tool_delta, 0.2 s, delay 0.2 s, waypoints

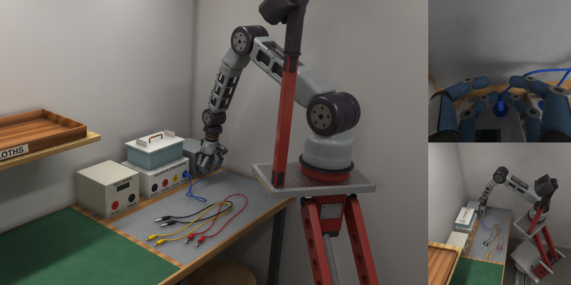R 14 814 1807, -5 100 5, -66 0 -75, 30, tips 18 -23 131, 18 23 131, -18 9 144, -18 -9 145. Base. Camera 861, 2 35 94, 100 -5 0

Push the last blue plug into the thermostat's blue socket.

R492500500500499501501t500500500i500500500m500483492r500517492 B500500500
